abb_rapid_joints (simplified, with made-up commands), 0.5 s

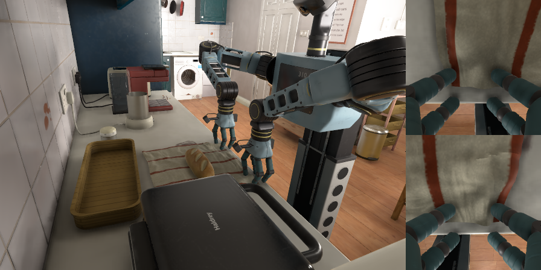R joints 106 46 -119 136 -95 70 -2, 316 -131 15, 0 0 -100, 0 -100 0, 37, tips 19 -27 131, 19 26 131, -19 24 131, -19 -24 131. L joints 117 37 -128 134 -89 60 -1, 321 118 15, 0 0 -100, 0 -100 0, 36, tips 19 26 131, 19 -26 131, -19 -24 131, -19 24 131. Torso joints 719. Base. Camera 729 670 442, -34 -85 -40, -93 36 3
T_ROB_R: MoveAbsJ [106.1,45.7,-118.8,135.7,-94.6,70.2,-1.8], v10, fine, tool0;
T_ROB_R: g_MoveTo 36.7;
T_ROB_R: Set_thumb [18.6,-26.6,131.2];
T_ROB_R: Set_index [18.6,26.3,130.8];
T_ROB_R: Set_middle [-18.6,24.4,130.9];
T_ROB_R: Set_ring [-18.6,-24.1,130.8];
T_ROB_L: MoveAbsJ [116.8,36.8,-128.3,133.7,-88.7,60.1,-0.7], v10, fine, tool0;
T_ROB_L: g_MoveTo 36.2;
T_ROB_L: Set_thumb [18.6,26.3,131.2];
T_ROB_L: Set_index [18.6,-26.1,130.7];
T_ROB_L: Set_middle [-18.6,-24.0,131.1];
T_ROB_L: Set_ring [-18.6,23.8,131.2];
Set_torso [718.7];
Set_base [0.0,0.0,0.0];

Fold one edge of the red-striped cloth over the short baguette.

T_ROB_R: MoveAbsJ [105.5,44.0,-118.3,134.9,-94.4,70.1,-0.8], v20, fine, tool0;
T_ROB_R: g_MoveTo 21.8;
T_ROB_R: Set_thumb [18.7,-18.2,131.2];
T_ROB_R: Set_index [18.6,18.9,130.8];
T_ROB_R: Set_middle [-18.6,16.2,130.9];
T_ROB_R: Set_ring [-18.6,-16.7,130.8];
T_ROB_L: MoveAbsJ [116.0,35.1,-127.4,132.8,-88.4,60.1,0.1], v20, fine, tool0;
T_ROB_L: g_MoveTo 26.1;
T_ROB_L: Set_thumb [18.6,17.7,131.2];
T_ROB_L: Set_index [18.6,-24.4,130.7];
T_ROB_L: Set_middle [-18.6,-14.8,131.1];
T_ROB_L: Set_ring [-18.6,14.5,131.2];
